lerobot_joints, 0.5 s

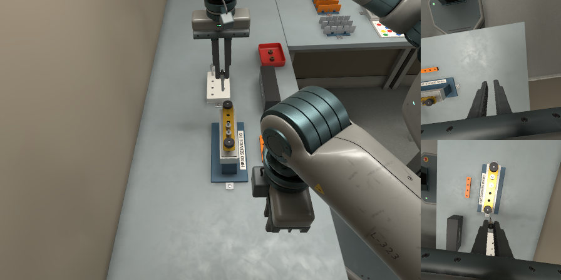R joints 114 25 -95 82 -69 98 -32, 648 -124 241, 0 0 -100, 100 0 0, 13. L joints 122 48 -102 102 113 -97 53, 564 286 240, 0 0 -100, 0 100 0, 16. Torso joints 551. Base. Camera 647 477 729, 5 -61 -79, -100 -1 -5
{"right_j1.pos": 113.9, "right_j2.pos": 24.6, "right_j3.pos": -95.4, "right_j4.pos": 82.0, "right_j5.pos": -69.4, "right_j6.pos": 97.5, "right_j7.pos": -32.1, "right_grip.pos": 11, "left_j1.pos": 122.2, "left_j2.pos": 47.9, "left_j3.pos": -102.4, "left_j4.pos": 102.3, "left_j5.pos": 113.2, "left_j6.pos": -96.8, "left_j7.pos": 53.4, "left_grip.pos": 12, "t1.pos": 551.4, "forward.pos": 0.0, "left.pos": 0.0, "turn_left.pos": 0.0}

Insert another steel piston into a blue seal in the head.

{"right_j1.pos": 111.6, "right_j2.pos": 17.9, "right_j3.pos": -96.2, "right_j4.pos": 83.5, "right_j5.pos": -69.8, "right_j6.pos": 92.7, "right_j7.pos": -24.8, "right_grip.pos": 0, "left_j1.pos": 122.3, "left_j2.pos": 47.8, "left_j3.pos": -102.3, "left_j4.pos": 102.3, "left_j5.pos": 113.3, "left_j6.pos": -96.8, "left_j7.pos": 53.5, "left_grip.pos": 12, "t1.pos": 550.6, "forward.pos": -0.1, "left.pos": 0.0, "turn_left.pos": 0.0}
